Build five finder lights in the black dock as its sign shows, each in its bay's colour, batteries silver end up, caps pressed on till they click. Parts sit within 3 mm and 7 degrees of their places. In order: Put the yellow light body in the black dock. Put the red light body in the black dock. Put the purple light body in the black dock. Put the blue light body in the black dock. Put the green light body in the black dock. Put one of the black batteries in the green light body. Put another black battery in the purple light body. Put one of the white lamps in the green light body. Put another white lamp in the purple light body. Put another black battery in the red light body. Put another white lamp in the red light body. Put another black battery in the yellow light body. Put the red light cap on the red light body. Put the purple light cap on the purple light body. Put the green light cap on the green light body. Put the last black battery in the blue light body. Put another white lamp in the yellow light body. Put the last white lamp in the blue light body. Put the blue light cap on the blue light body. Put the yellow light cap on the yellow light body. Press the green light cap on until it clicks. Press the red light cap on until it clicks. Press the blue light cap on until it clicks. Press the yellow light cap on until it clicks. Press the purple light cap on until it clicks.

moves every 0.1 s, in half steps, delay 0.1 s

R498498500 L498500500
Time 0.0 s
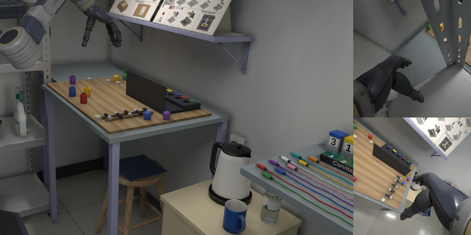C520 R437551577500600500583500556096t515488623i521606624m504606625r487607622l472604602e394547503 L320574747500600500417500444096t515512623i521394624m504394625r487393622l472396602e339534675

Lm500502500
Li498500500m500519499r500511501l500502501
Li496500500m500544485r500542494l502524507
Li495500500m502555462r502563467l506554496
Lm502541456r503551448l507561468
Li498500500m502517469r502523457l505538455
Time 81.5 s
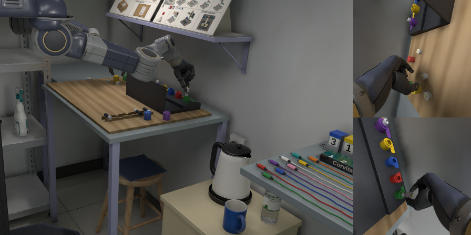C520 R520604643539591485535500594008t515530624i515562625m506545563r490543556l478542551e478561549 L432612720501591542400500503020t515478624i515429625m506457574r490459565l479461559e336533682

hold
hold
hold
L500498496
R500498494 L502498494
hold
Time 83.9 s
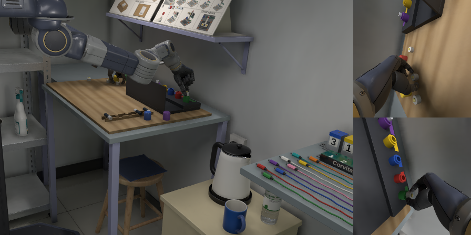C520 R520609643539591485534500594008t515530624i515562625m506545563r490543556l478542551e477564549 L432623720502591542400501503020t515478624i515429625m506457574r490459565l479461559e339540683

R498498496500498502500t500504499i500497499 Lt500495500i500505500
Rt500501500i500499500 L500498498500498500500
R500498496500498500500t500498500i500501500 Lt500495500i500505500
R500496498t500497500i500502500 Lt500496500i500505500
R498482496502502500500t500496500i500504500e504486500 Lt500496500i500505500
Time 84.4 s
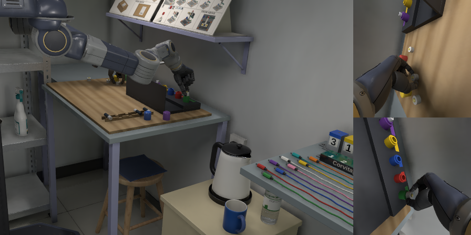C520 R520609643539591486533501594011t515528624i515564625m506545563r490543556l478542551e477563549 L432623720501591542400500502011t515472624i515434625m506457574r490459565l479461559e339540683

R492464492502504502500t500494500i500507500m500500502r500499502l500499501 Lt500496500i501505500
R479450477506506508500m500497504r500496503l501498505 Lt500500499i500501500
R464446460511508515500i500504500m500500506r500499505l500499504 L498496496t501496499i501505499m500500499l500500499
R449450445515512521500m500500506r500499504l501498504 L502480494t501492497i501509497m500500497r500500497l501500497
R438456436520514527500i500501500m500500506r500501505l501499504 L508464492500502500500
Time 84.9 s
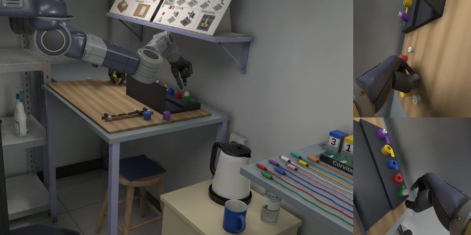C520 R512597636529595491539497592020t515522624i515571625m506544569r490541560l478540555e481562539 L433622720501591542400501502008t515470624i516437625m506457573r490459565l479461558e338539683

R434458434520514529500m500500505r500499505l501499504e508522429 L525452482t500491498m500500497r500500497l501499497
R434464434520514529500m500500503e502524434 L546448471m500500497r500500497l501499497
R434476434520514529500m500500502r500500502e494534434 L566454460m500500497
R434490434520514529500r500500501l500500501 L579464453t501491498m500500497r500500497l500500498
R434506432518514529500 L587472451e577492507
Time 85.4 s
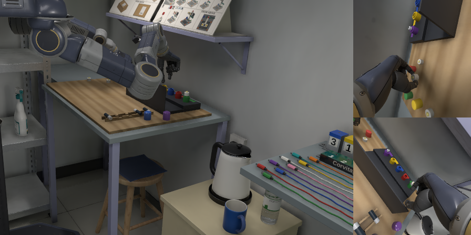C520 R493589620503600509553491584020t515522624i515572625m506543574r490540565l479539559e480572520 L447610712502591542400500503008t515470624i515438625m507456568r490460560l479460554e348533685

R434516432520514529500 L589478451502500500500m500500497r500499497l500500498e584498505
R434528434520514529500 L589482449e584504501
R434538434520514527500 L587484447m500500497l500499498e584504495
R432542434520514527500 L587482447m500500497r499499498e585504489
R434540434518514527500 L583482451e581504485
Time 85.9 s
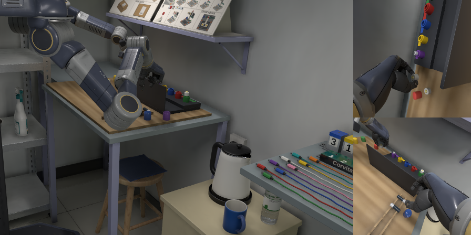C520 R475597602481594529566490574020t515522624i515572625m507543574r490540566l479539560e461594501 L472605698501591542400500503008t515470624i515438625m507456564r490458557l479459551e371533684

R440536441516512525500 L566488462m500499499r499499499l500499499e567504484
R445534449515510523500 L546494471e551502485
R451532453513508519500e356560497 L533496480
R460522462511506515500e374538507 L519496489
R466518472509506512500e417510487 L508500494
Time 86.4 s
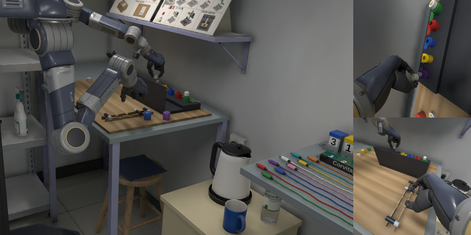C520 R459605589466582546575494566020t515522624i515572625m507543574r490540566l479539560e424611495 L485603691501591542400500503008t515470624i515437625m507455563r490458556l478458551e383533680

R470520472507506512500e453486449 L506500494
R472520468507504512500e477462413 L508498494
R468522466509504514500e505428381
R464524466511506515500e526396366
R466520468509508514500e532394390
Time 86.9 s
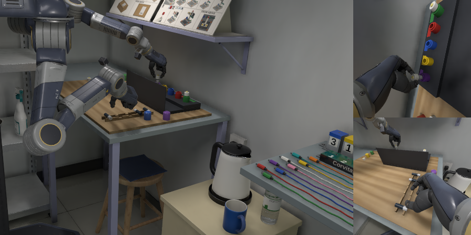C520 R451611582460574553579498562020t515522624i515572625m507543574r490540566l479539560e420595469 L486604690501591542400500503008t515470624i515437625m507455563r490458556l478458551e385533680

R477514477507506510500e522420433
R485508487504502506500e514452467
Re507482488 L498500500
R498500498
hold
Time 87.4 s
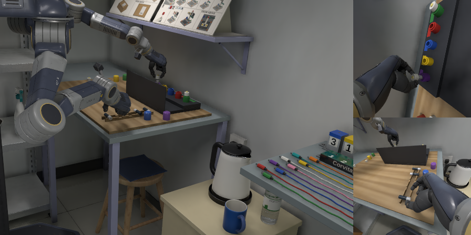C520 R448613579458571557580500560020t515522624i515572625m507543574r490540566l479539560e423583459 L486604690501591542400500503008t515470624i515437625m507455563r490458556l478458551e385533680

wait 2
Lt502492498r500499500
R498500500 L498498500
L498498502
R498500500
hold
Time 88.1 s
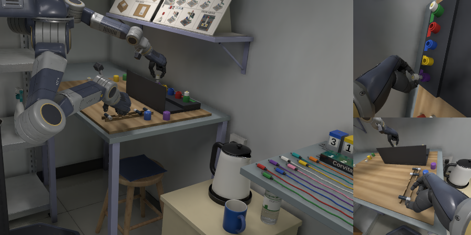C520 R448613579458571557580500560020t515522624i515572625m507543574r490540566l479539560e423584460 L486603690501591542400500503008t516470624i515438625m507455563r490457556l478458551e385533680

L498500498
hold
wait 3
R489508511t500505500i500496500e506508508 L498502500
R481518523500502500500e511516513 L500506502502502502500
R479526525i500496500e513518515 L500508502
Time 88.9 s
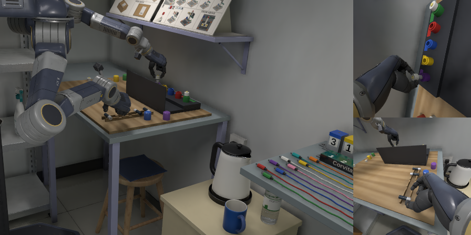C520 R447614581458571557580500560017t515524624i515570625m507543574r490540566l479539560e424585461 L486604691501591542400500503008t516470624i515438625m507455563r490457556l478458551e385533680

R481530521t500503499i500497499e511516513 L498508500
R487530513t500501500i500498500e510508507 L498510498
R494526504t500503499i500497499e512500501 L498510498
R498518498t500507499i500493499m500500497r500500497l501500498e512494497 L498510498
R498510498t500498500i500502500m500501500r500500501l500501500e512494497 L498510498
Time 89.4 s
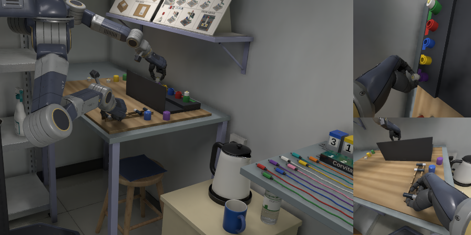C520 R444622585458571557581500559010t515529624i516566625m507543574r490540566l479539560e427587463 L486607691501590543400499504008t516470624i515438625m507455563r490457556l478458551e386535680

Rt500501500i500499500r499500500l500501500e508496500 L498508498
Rt500495501i500504501m500500502r500500502l500500501
L498500500
hold
hold
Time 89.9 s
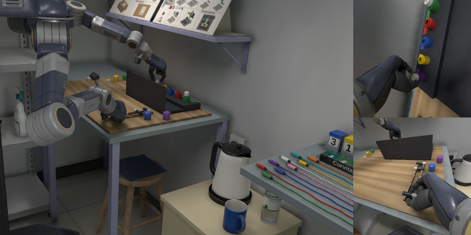C520 R443623585458571557581500559013t515527624i516567625m507543574r490540566l479539560e428586463 L486609691501590543400499504008t516470624i515438625m507455563r490457556l478458551e386536680

hold
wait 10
R500500498502502498500t500505500i500496500e506496498 L498500498500498500500t500496499i501504499
L498500498500496500500t500499500i500501500
R498498500502500498500t500505500i500496500 Lt500502500i500499500
R496498500t500504500i500496500 L498496500t501503500i500497500
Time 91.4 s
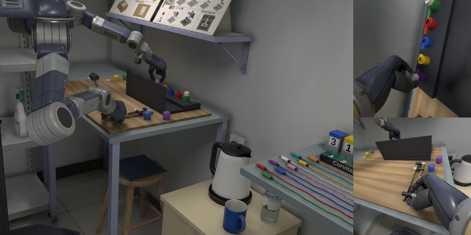C520 R444622585460571558581498558007t515531624i516563625m507543574r490540566l479539560e428585462 L486609691500590543400499502010t515471624i515436625m507455563r490457556l478458551e386536680

Rt500504500i500496500 L494482500t501504500i500496500
Rt500504500i500495500 L486468505502498500500t500506500i500493500m500500502r500501502l500501501
Rt499504500i500495500 L467466512502490500500t499505500m500501506r500500504l501502505
R498496498t500503499i501496499r500500499 L443474521500480500500m500500506r500501504l500501504
R500482500498500500500t500507497i501492497m500500497r500500497l500500498 L426488528500472500500m499500506r500503504l501502504e457476511
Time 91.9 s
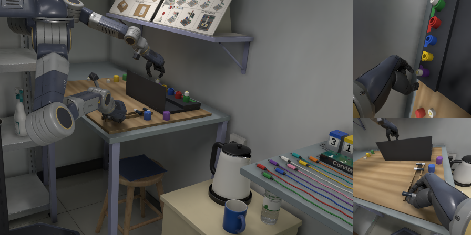C520 R444622585460571558581498558003t515534625i516560626m507543574r490540566l479539560e428585462 L479602694497590544400499494020t516477624i515429625m507456568r490458560l478460554e380531681

R504466506496498500500t501508497l501500497 L416502533500466500500m499500505r500502504l500501504
R515454519494494492500t501510497i501491497m500500497r500500497 L414508535500466498500m500500502r500501505l501500504
R528452532489492483500m500500497r500500497l501501497 L414510535500466498500m500500502
R537454544484490475500m500500497r500500497 L414510533500466500500m500500502e452496507
R543458550484488473500m500500497r500500497l500500498 L414510533498466502500r500500501l500500501e460488502
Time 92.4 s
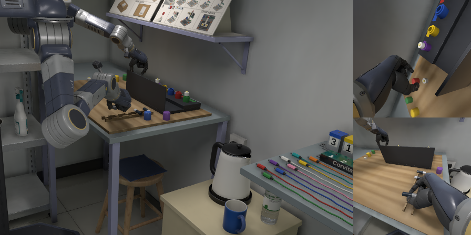C520 R450611591465580549577495564002t515535624i516559625m507544570r491540561l479540555e440591472 L455604703484590540407501463021t515478624i515428625m506456573r490460565l479461559e366529684

R545460551484488471500m500500497r500500497l500500498 L414508535500466502500
R545460551484488471500e603484586 L414508535500466500500
R543458552484488471500m500500497r499501498l500501498e603460584 L412508533500466500500
R543458552484488471500e593446583 L412510533500466500500
R543460552484488471500m500500497r500501498l500501498e581438579 L414508535500466500500
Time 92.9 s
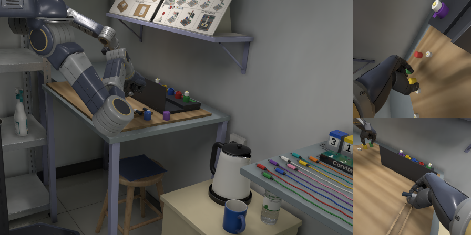C520 R465600606486594530565486575002t515535624i516559625m507544565r490541558l479541552e467585495 L428607714471590532426500432021t515478624i515428625m506456574r490460566l478461560e352528684

R541460552484486471500e569434576 L414510535500466500500
R543460552484486471500e556432573 L414508533500466500500
R543460552484488471500m500501499r499502499l500501499e546432569 L412508533500466500500
R543462550484488471500e534434568 L412508535500466500500
R543462550484488471500e526436565 L416508533500468500500
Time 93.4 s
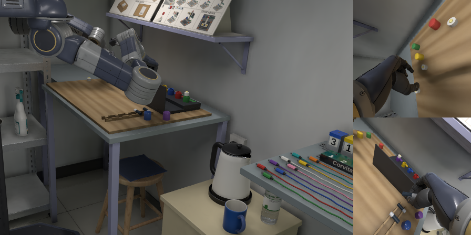C520 R478590620510599514550483585002t515535624i516559625m507545563r490543556l478542551e482566516 L404610724463591521452500412021t515478624i515428625m506456574r490460566l478461560e340528683

R543466548484488471500e518440563 L428506528500472500500
R543472548484488471500e511448557 L441506522500478500500
R543490550484486471500e503462556 L461502514500484502500
R543508550484486471500e497476554 L476500507500490502500
R545524547484488471500e495482548 L490500501
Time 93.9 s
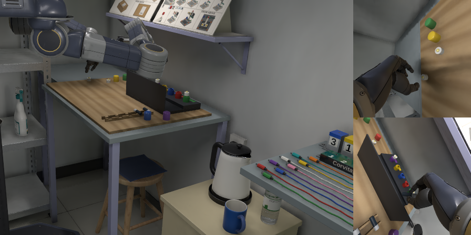C520 R490586633533594502536486592002t515535624i516559625m507545563r490543556l478542551e484553532 L392612729460591514466500406021t515478624i515428625m506456574r490460566l478461560e334529681

R545534545484488471500e491490551
R545536547484488471500e487496553
R543536548484486471500e485498551
R543536548486486471500e481502555
R543538546486488473500e479504551
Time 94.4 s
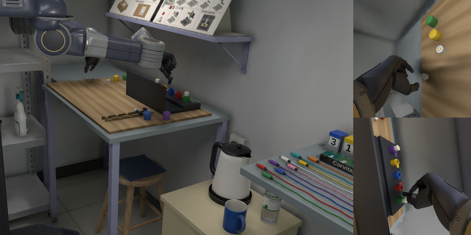C520 R504595647557582493522493597002t515535624i516559625m507545563r490543556l478542551e481551547 L392612729460590514467500406021t515478624i515428625m506456574r490460566l478461560e334529681

R536534538487490477500
R528528528489490481500
R517522517493492486500 L498496498
R510514507498496492500
R504506502
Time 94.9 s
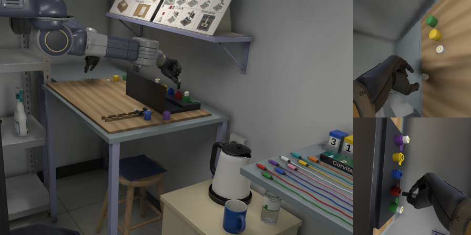C520 R512602655570571490514500599002t515535624i516559625m507545563r490543556l478542551e477552556 L392612729460591514467500406021t515478624i515428625m506456574r490460566l478461560e334529681

hold
hold
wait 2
R500498496t502509498 L500498496
hold
R500498494 L502498496
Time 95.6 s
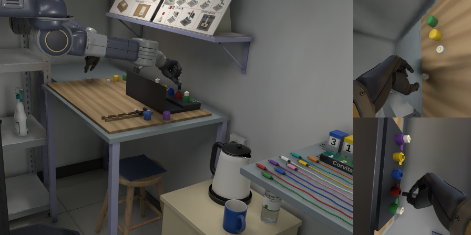C520 R511602655570571490514499599002t515535624i516559625m507545563r490543556l478542551e476553556 L392612729460591514467500406021t515478624i515428625m506456574r490460566l478461560e334529681

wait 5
R500498498
hold
hold
hold
R496502498500500498500 L500522498
R492506500500500496500 L500546498502500498500
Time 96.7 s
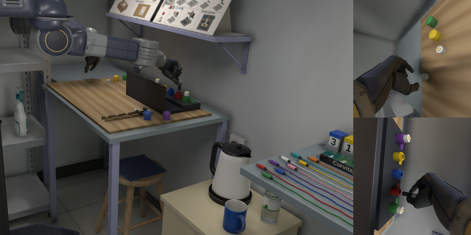C520 R512602655570571491514499599002t516535625i516559625m507545563r490543556l478542551e476553556 L392612729460590514467500406021t515478624i515428625m506456574r490460566l478461560e335530681

R494508502 L500548498
R498508500 L500536498
R500510496 L500524498e514514505
R500510494 L500512498
hold
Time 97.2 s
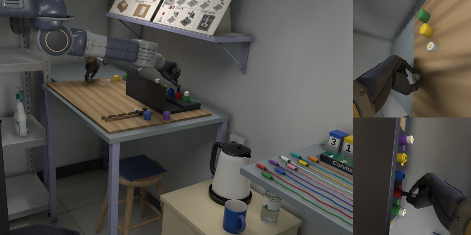C520 R511605655571570490514499599002t516535625i516559625m507545563r490543556l478542551e476554557 L393623729461591515467501406021t515478624i515428625m506456574r490460566l478461560e336536682

hold
hold
R498508498
R500516498 L500498496
R500514496
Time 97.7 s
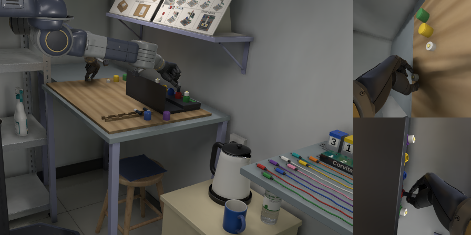C520 R511607655571570490514499599002t516535625i516559625m507545563r490543556l478542551e475556557 L393623729461591515467501406021t515478624i515428625m506456574r490460566l478461560e336536682

R500506496
hold
hold
hold
R498498498500498500500t500505499i501496499 Lt500495500i500504500
Rt500501500i500499500 L500498498500498500500
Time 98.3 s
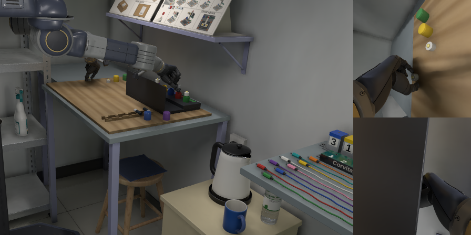C520 R511608655571570490514500599002t516535625i516559625m507545563r490543556l478542551e475556557 L393623729461591515467501406020t515478624i515428625m506456574r490460566l478461560e336536682

Rt500499500i500501500 Li500504500
R500494496t500497500i499503500 Lt500496500i500504500
R498480492t500496500i499504500 Li500504500
R493466484502504504500t500492500i500507500m500500502r500499502l500499501e509480489 Lt500496500i500505500
R480458467505506510500t500494500m500500504r501497503l501497503e518476473 Lt500496500i500505500
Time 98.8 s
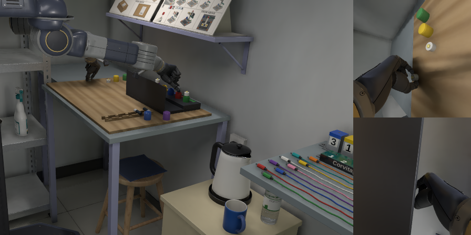C520 R510606654571570491513499599008t516531625i515563626m507545563r490543556l478542551e477554555 L393623729461591514467501405011t516471624i516435625m506456574r490460566l478461560e337536683

R467454448505508516500m500499504r500498506l500499504e524480459 L500494496t500499500i500503500
R460454430507510522500m499498508r500499504l500499503e527486444 L502480496500502500500t500497499i500504499
R455456419508512526500m499499507r500500503l501500506e526490434 L508464492500504500500t500492497i501508497m500500497r500500497l501500497
R453458415508512526500r500500502e522492433 L525452480500508500500t500494498i500505498
R451460415508512526500r500500502e518494431 L544448469500512500500t500497499i500502499m500500497r500500497
